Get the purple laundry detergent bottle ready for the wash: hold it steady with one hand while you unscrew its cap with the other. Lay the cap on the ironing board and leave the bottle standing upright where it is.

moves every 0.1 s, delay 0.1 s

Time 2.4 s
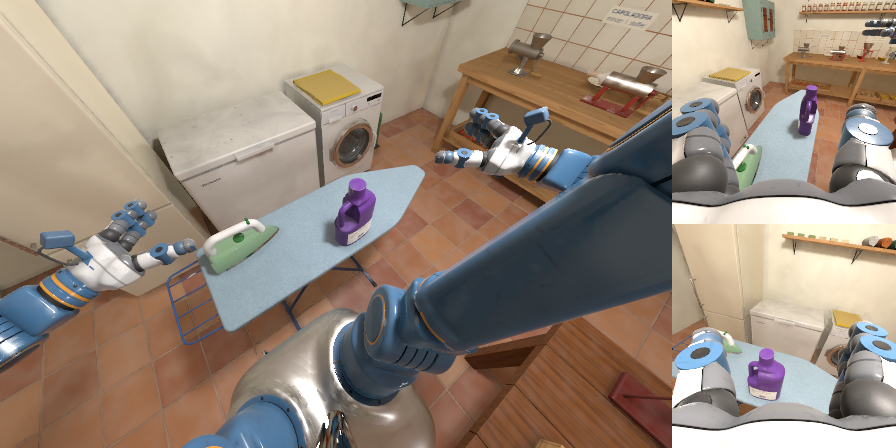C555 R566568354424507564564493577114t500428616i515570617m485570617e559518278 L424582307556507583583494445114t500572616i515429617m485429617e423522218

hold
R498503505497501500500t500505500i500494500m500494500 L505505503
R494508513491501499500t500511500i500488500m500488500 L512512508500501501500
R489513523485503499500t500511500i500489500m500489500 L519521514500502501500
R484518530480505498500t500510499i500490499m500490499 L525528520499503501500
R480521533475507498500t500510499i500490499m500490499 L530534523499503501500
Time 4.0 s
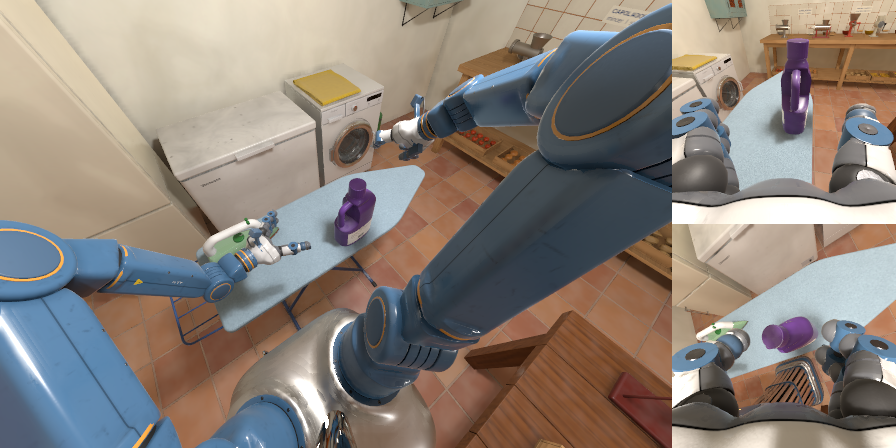C555 R539595384458578546591539516068t500454616i515545617m485545617e556519289 L469636341568513572573498432114t500572616i515429617m485429617e412555274

R484514501486513496500t500497500 L531546524499503502500
R484514499487513495500 L530547523499503502500
R484514497488513495500 L529548523500504502500
R484515496488514495500 L526546521500503502500
R484515495489514494500 L522541518499502502500
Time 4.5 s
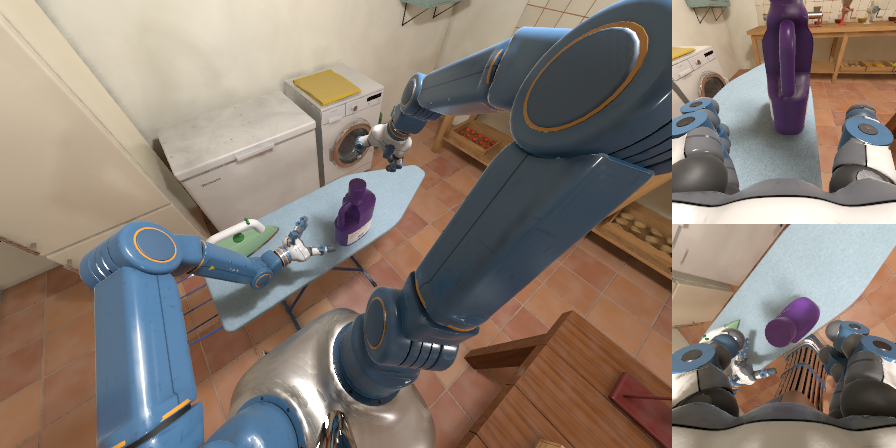C555 R529603384476591534594531484075t500450616i515548617m485548617e554520295 L486662354572516567568499427114t500572616i515429617m485429617e422581292

R484515493489514493500 L516533515499502501500e520530511
R483515492489515493500 L511525511500502501500
R485514492491514494500 L507516506
R486512491493511495500
R491508493495508496500 L500500500
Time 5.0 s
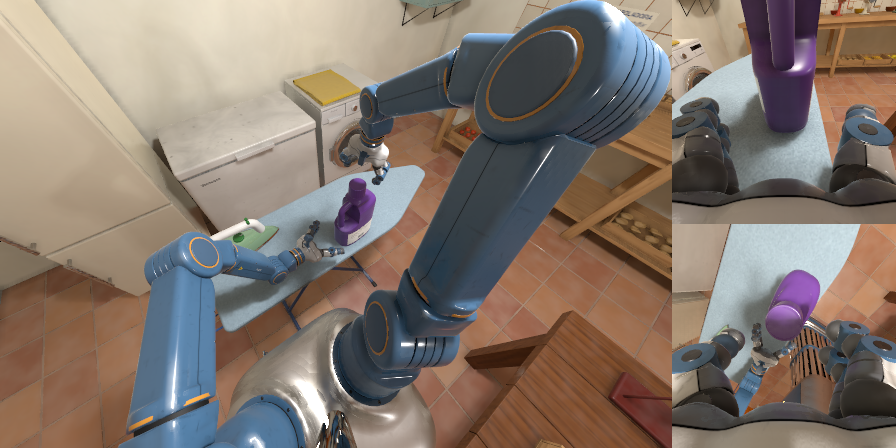C555 R521611380495598519588513455075t500450616i515548617m485548617e551523305 L493677360574517565566500425114t500572616i515429617m485429617e431598298

R497503497
R500501499
hold
hold
R500502500499500500500 L503501503
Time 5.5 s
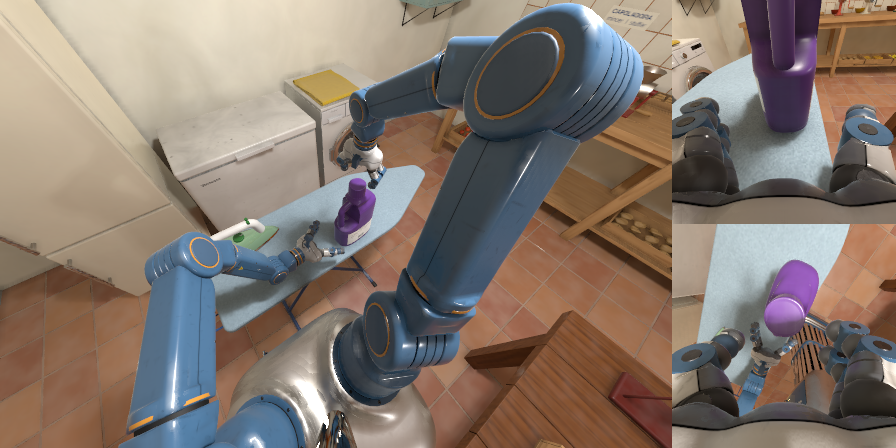C555 R519613379498599516586510450075t500450616i515548617m485548617e549524308 L493677360574517565566500425114t500572616i515429617m485429617e431598298

R500507502497500500500 L509502507
R501512504495500500500 L515503511
R501515505494500500500 L519504515i500501500m500501500
R501516504494500500500 L521505517t500495500i500505500m500505500
R500517503494500499500 L522504517
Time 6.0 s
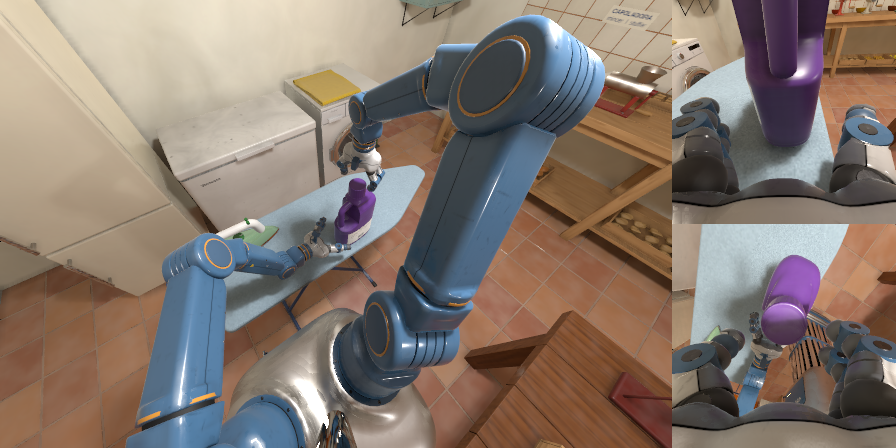C555 R519619381499600508586505450075t500450616i515548617m485548617e548527313 L500678366574517565566500425114t500572616i515430617m485430617e436601300

R500517502495500499500 L520504515i500505500m500505500
R500517501495500500500i500499500m500499500 L517503513t500496500i500504500m500504500
R500516501497500500500t500505500i500495500m500495500 L513503511t500495500i500504500m500504500
R500514500 L509502508t500495500i500504500m500504500
R500510499i500495500m500495500 L505501504t500496500i500504500m500504500
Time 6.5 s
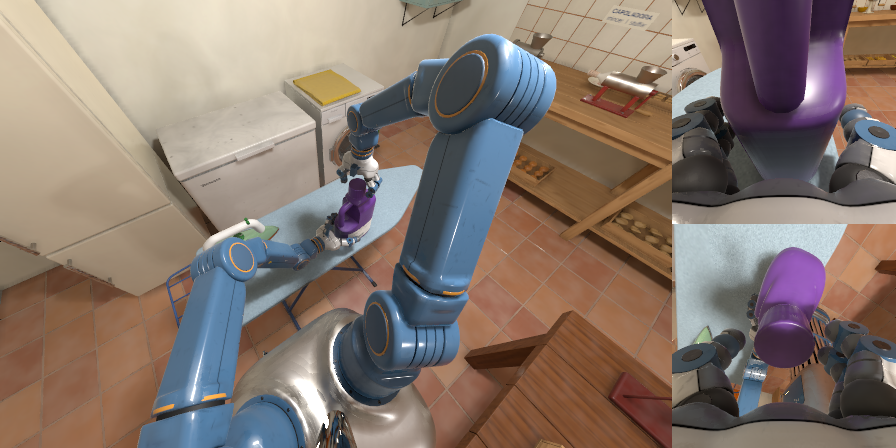C555 R519628382500600500586500450072t500452616i515546617m485546617e546532322 L510681374574517565566500425104t500564616i515438618m485438618e445607301

R500507499t500505500i500495500m500495500 Lt500496500i500504500m500504500
R500505500t500505500i500495500m500495500 Lt500496500i500504500m500504500
Rt500505500i500495500m500495500 Lt500496500i500504500m500504500
Rt500505500i500495500m500495500 Lt500496500i500504500m500504500
Rt500505500i500495500m500495500 Lt500496500i500504500m500504500
